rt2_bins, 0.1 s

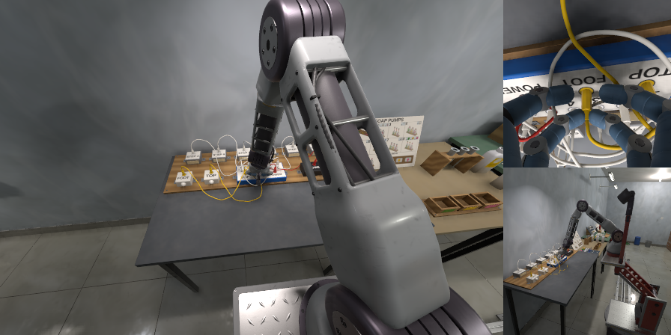R 820 85 75, 50 -7 -86, 15 99 0, 22, tips 18 -19 131, 18 19 130, -18 8 144, -18 -9 145. Base. Head -6 45. Camera 231 182 692, 71 -7 -70, -10 -100 0

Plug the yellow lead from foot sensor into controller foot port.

0 128 128 129 128 128 128 210 128 128 128 128 128 128 128 128 128 128 128 128 128 128 128 128 128
